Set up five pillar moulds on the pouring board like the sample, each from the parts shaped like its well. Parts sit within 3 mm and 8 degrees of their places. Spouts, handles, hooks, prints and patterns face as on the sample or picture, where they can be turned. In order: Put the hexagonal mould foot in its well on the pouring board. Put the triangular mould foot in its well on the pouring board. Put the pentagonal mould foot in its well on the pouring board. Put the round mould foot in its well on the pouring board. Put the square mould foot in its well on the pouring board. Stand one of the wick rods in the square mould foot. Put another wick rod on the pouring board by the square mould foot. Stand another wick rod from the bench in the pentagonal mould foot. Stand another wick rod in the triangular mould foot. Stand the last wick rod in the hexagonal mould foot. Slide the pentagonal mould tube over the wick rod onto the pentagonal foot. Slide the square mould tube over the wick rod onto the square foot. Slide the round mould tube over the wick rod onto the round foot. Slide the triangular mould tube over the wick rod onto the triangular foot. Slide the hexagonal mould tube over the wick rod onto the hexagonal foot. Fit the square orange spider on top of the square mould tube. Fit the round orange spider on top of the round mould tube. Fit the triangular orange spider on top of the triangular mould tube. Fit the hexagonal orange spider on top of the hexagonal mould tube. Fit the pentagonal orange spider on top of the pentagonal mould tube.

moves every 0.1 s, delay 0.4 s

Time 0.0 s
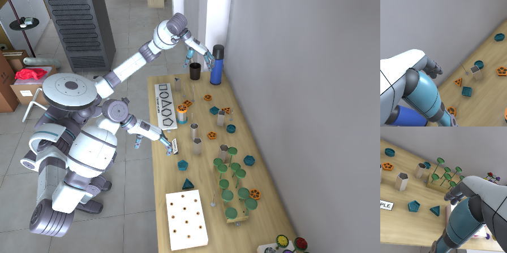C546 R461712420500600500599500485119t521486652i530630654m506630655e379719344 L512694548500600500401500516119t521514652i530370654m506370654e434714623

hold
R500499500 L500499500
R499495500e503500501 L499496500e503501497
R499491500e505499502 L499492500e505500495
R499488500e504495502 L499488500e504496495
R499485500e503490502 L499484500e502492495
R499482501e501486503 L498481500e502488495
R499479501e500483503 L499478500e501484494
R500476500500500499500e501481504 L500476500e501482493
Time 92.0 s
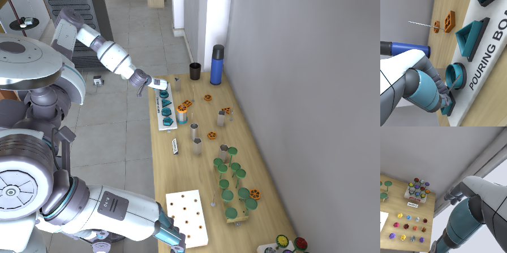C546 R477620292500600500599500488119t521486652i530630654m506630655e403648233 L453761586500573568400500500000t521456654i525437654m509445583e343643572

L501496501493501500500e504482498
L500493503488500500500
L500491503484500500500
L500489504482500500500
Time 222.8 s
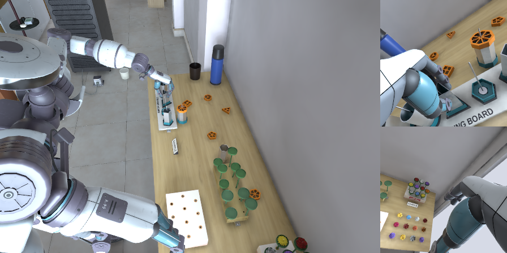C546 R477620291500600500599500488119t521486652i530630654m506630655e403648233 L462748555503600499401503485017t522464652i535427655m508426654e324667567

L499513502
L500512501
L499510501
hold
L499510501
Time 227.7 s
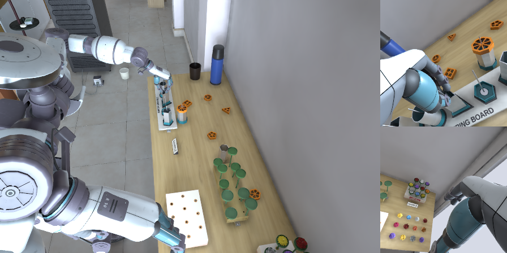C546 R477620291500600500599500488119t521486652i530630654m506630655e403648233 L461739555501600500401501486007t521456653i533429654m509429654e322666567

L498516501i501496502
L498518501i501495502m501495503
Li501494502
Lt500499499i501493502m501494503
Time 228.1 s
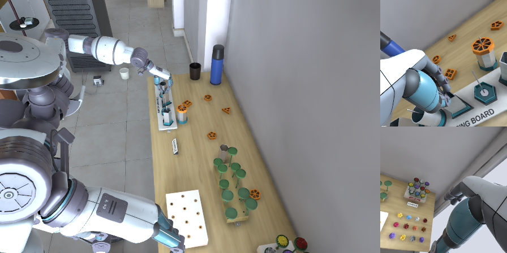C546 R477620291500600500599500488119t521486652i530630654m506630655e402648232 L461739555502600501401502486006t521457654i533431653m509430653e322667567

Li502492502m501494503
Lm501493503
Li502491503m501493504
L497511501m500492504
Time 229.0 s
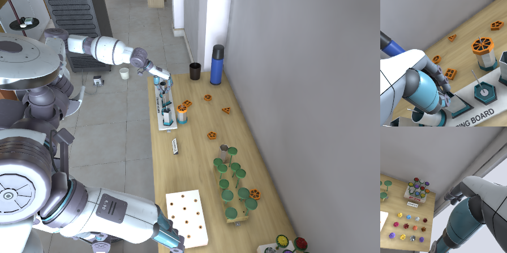C546 R477620291500600500599500488119t521486652i530630654m506630655e402648232 L461739555502600501401502486008t521456653i533428654m509428654e322667567

L507470489500499500500t500510500i500492499m500491499
L516472480t500511500i500490500m500489500
L526482469500498501500t500511500i500489500m500489500
L532493461t500512500i500489500m500489500
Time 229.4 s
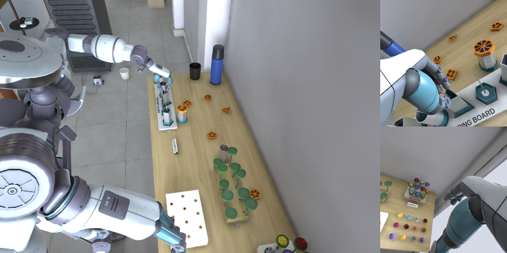C546 R477620292500600500599500488119t521486652i530630654m506630655e403648233 L461735555500600500401500486017t521460654i534422655m509423655e321666566

L535501456500498500500t500511500i500490500m500490500
L535503456500498500500
L534504456500498500500
L533504456500498500500
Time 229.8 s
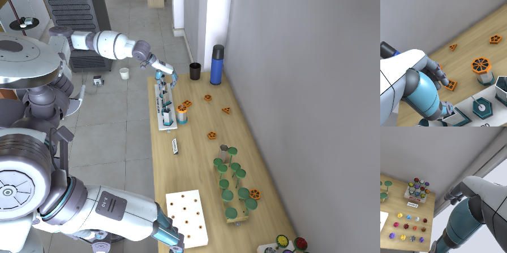C546 R477620292500600500599500488119t521486652i530630654m506630655e402648232 L468725545500600500401500484043t521474653i533410655m509409654e328664569

L534504457500498500500
L534505457500498500500e564485498
L534505456500498500500e564482495
L534504456500498499500
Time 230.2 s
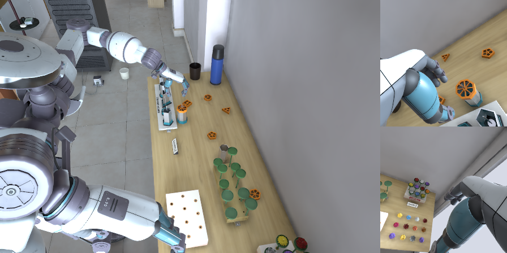C546 R477620292500600500599500488119t521486652i530630654m506630655e403648233 L483726527500600500402500481060t521482653i534402655m509401654e351657574

L534504457500497499500
L534504457
L534504457500498500500e562490479
L534504457500498500500e560490476
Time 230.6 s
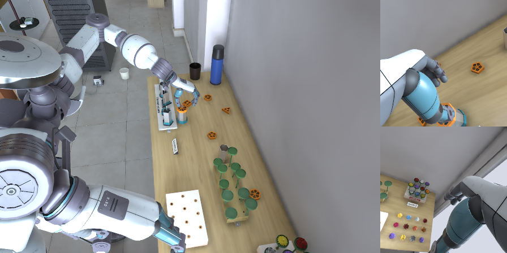C546 R477620292500600500599500488119t521486652i530630654m506630655e403648233 L497728508499600500403499478060t521483653i534402655m509401654e378651573

L534504456500498500500e558493473
L534505456500498500500e555498471
L535503456500498499500e552499469
L534504457500498499500e549499467
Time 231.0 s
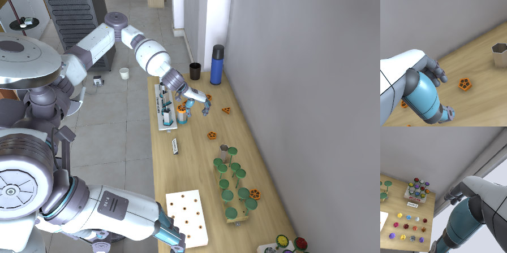C546 R477620292500600500599500488119t521486652i530630654m506630655e403648233 L512729490500600500403500474060t521483653i534402655m509401654e405646566

L533507457500498499500e547502464
L533507458500498499500e544503462
L531512460500498500500e540507463
L527519465500498500500e535512466
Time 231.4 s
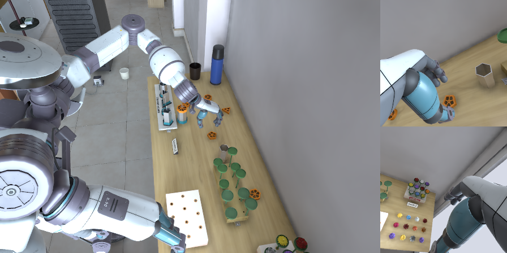C546 R477620292500600500599500488119t521486652i530630654m506630655e403648233 L527731471499600500404500471060t521483653i534402655m509401654e429644554

L519521476e524513475
L510520487e513511486
L504511496
hold
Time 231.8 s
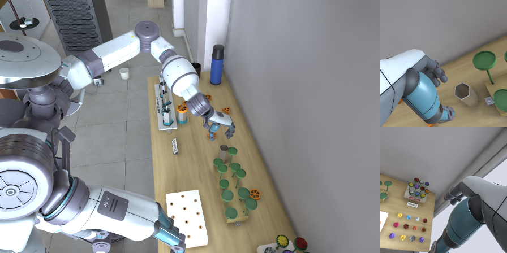C546 R477620292500600500599500488119t521486652i530630654m506630655e403648233 L540736454499600500405499468060t521483653i534402655m509401654e448646538

hold
hold
hold
L500501500
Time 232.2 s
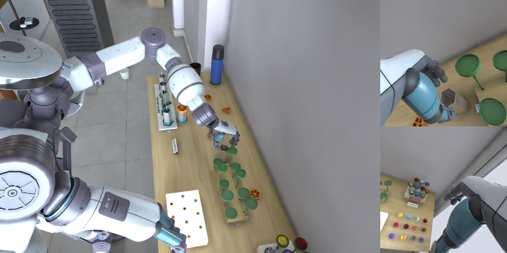C546 R477620292500600500599500488119t521486652i530630654m506630655e403648233 L544742449499600500405500468060t521483653i534402655m509401654e456650530

hold
L500501501
hold
L500501500
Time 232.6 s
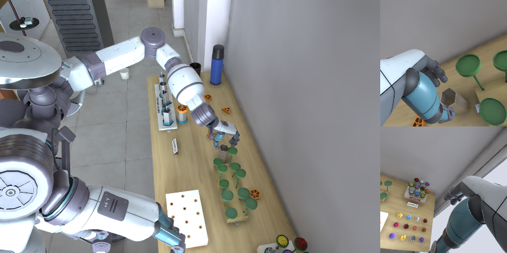C546 R477620292500600500599500488119t521486652i530630654m506630655e403648233 L544742449500600500405500468060t521483653i534402655m509401654e456650531

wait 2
L500506500
L500511500
L500514500
L501512500
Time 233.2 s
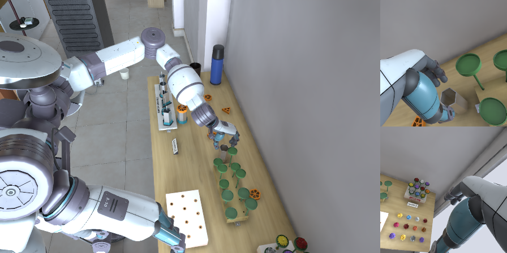C546 R477620292500600500599500488119t521486652i530630654m506630655e403648233 L544742449500600500405500468060t521483653i534402655m509401654e456650531

L500513500
L500512500
L500511500e501504498
L500509500e501502498
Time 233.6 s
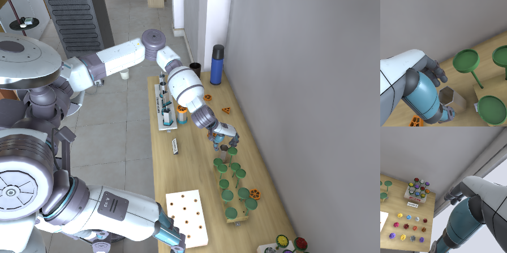C546 R477620292500600500599500488119t521486652i530630654m506630655e403648233 L544746449500600500405500468060t521483653i534402655m509401654e456653530

Le501501499
hold
hold
L500499500
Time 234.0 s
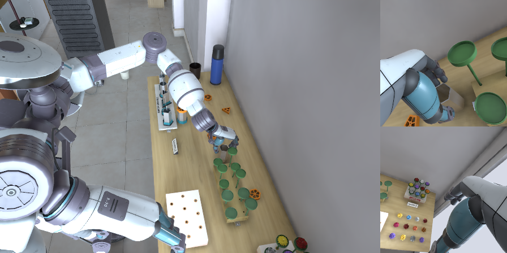C546 R477620292500600500599500488119t521486652i530630654m506630655e403648233 L544751449500600500405500468060t521483653i534402655m509401654e457655530

hold
hold
hold
hold
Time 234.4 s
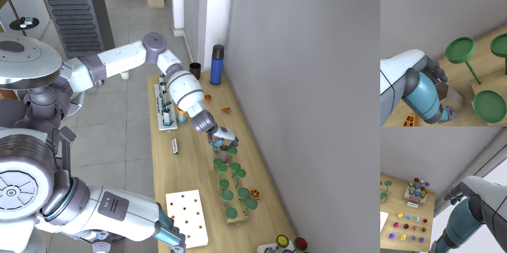C546 R477620292500600500599500488119t521486652i530630654m506630655e403648233 L544752449500600500405500468060t521483653i534402655m509401654e457656530

hold
Lt500494500i500504500m500503500
Lt500492500i500505500m500505500
L500501500i500505500m500505500
Lt500495500i500505500m500505500
Lt500496500i500505500m500505500
Li500505500m500505500
Lt500496500i500505500m500505500
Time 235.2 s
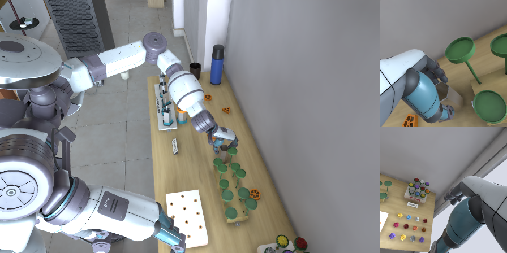C546 R477620292500600500599500488119t521486652i530630654m506630655e403648233 L544752449500600500405500468053t521478653i534405655m509404654e457656530

L500498500t500501500i500501500m500505500
L499491501t501495499i500502499m500502499
L497483503t501483496i499507498m500505498
L489476512t502473493i499512497m499509496e487485515
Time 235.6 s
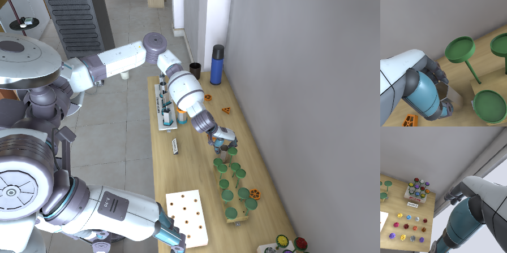C546 R477620292500600500599500488119t521486652i530630654m506630655e403648233 L544753449500600500405500468042t521473653i534411655m509410654e457656530

L479473522500501500500t502472492i499513497m499512496e477482525
L471474531500502500500t503472493i499514497m499513496e467483534
L467477535499502500500t503473493e461486537
L465480537499502501500e458489536
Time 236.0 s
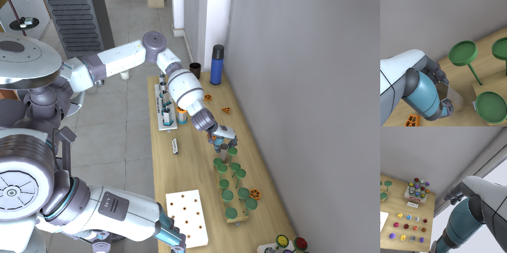C546 R477620292500600500599500488119t521486652i530630654m506630655e403648233 L544749449500600500405500468040t521472653i534412654m509412654e456654531

L466481538500502501500e455491535
L465482537500502501500e452493534
L465483537500502501500e450494532
L465482538500503500500e446496530
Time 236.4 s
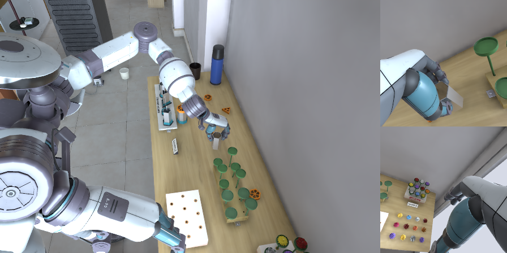C546 R477620292500600500599500488119t521486652i530630654m506630655e402648233 L533739461501600500405501470038t521471653i534412654m509412654e443648543

L464482538500503500500e444498527
L464482538500502501500
L465483537500502501500
L466482537500502501500
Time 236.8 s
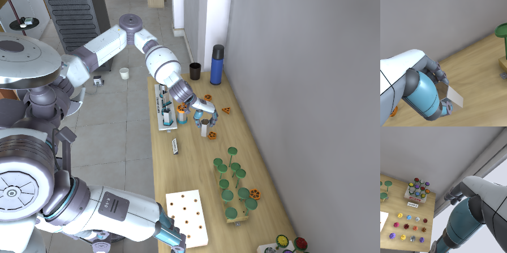C546 R477620292500600500599500488119t521486652i530630654m506630655e403648233 L518731476500600500404500473038t521471653i534412654m509412654e423644558

L465483537500502501500
L465482538500502501500
L465482538500503500500
L465483537
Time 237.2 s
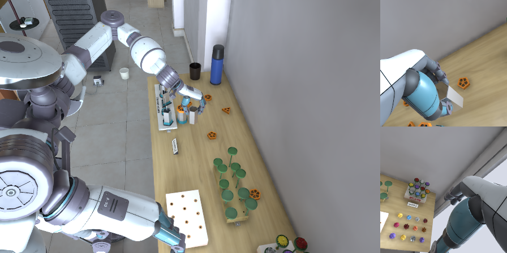C546 R477620292500600500599500488119t521486652i530630654m506630655e403648233 L503723492501600500403501476038t521471653i534412654m509412654e398645569

L466483537500502501500
L465484537500502501500
L465487537500503501500
L466495536e445523490
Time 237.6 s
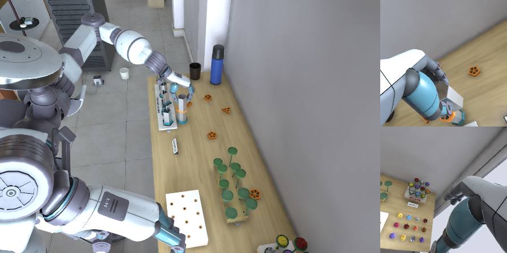C546 R477620292500600500599500488119t521486652i530630654m506630655e403648233 L488715508501600499402501480038t521471653i534412654m509412654e370651574

L470504533500502500500e454524488
L480514522
L490519511
L498513504501500501500
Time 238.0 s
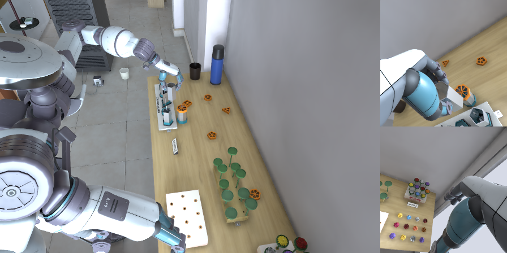C546 R477620292500600500599500488119t521486652i530630654m506630655e403648233 L473709524500600499401500483038t521471653i534412654m509412654e344659573

hold
hold
L499500500
hold
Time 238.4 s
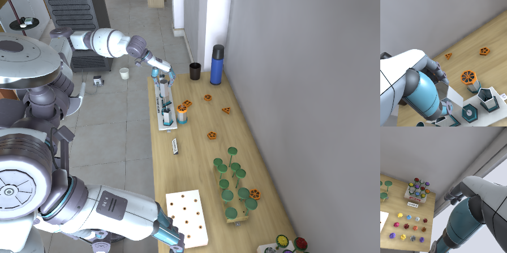C546 R477620292500600500599500488119t521486652i530630654m506630655e403648233 L464713534501600499401501485038t521471653i534412654m509412654e329666569

hold
L499503499500499500500
L499506499
L499509500500499500500
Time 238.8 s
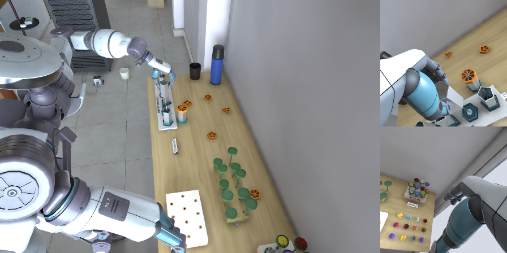C546 R477620292500600500599500488119t521486652i530630654m506630655e403648233 L464714534500600500401500485038t521471653i534412654m509412654e329666569

L499510500
L500512500
L500516500
L500523500
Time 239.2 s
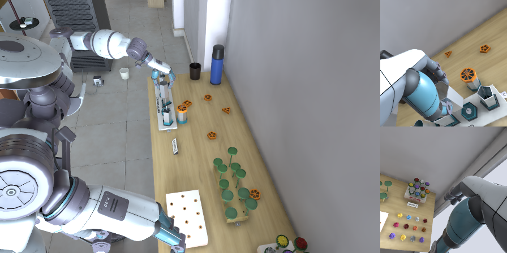C546 R477620292500600500599500488119t521486652i530630654m506630655e403648233 L464715534500600500401500484038t521471653i534412654m509412654e329666569

L500530500e500501500
L500536500e503502500
L500540499e504501501
L500536500
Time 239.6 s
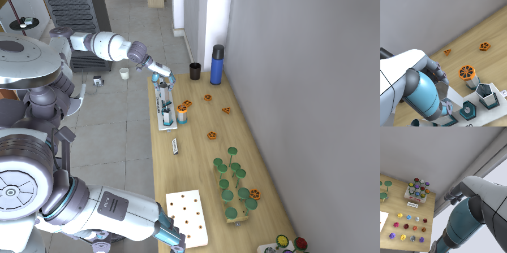C546 R477620292500600500599500488119t521486652i530630654m506630655e403648233 L464721534500600500401500484038t521471653i534412654m509412654e328666569

L500531500
L500523500e505493503
L500515499e505494502
L499508499e503496501
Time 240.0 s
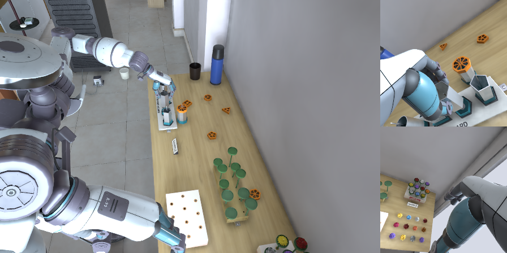C546 R477620292500600500599500488119t521486652i530630654m506630655e403648233 L464735534500600500401500484038t521471653i534412654m509412654e330666569

hold
L499503501
hold
hold
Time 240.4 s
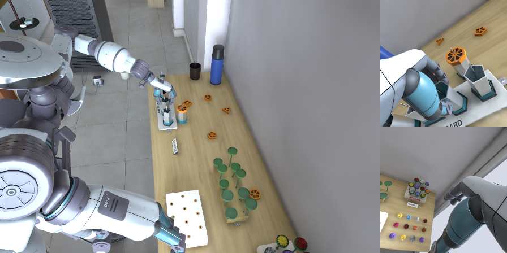C546 R477620292500600500599500488119t521486652i530630654m506630655e403648233 L464745534500600500401500484038t521471653i534412654m509412654e332664570

hold
hold
hold
hold
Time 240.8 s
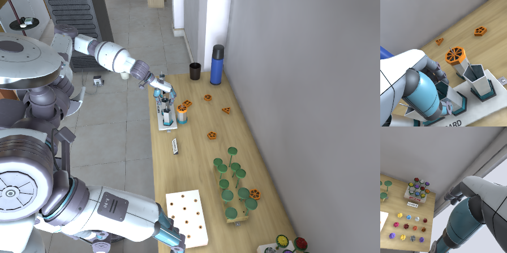C546 R477620292500600500599500488119t521486652i530630654m506630655e403648233 L464746534501600500401501484038t521471653i534412654m509412654e332663570

hold
hold
L499505500i498515497m500513496
L500506500
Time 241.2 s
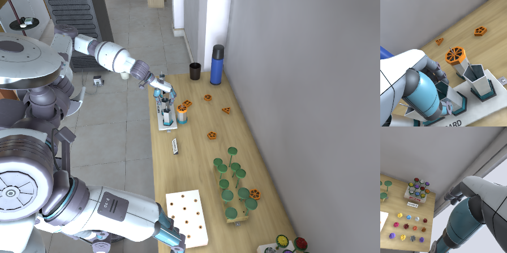C546 R477620291500600500599500488119t521486652i530630654m506630655e403648233 L464746534501600500401501484038t521471653i534412654m509412654e332663570

L500508501
L499509501
L499509501
L499509501
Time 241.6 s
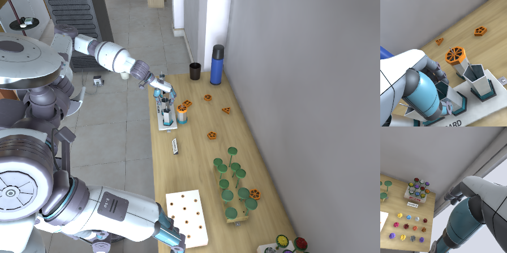C546 R477620292500600500599500488119t521486652i530630654m506630655e403648233 L464746533501600500401501484038t521471653i534413654m509412654e332663570

L499510501
L499510500
hold
hold
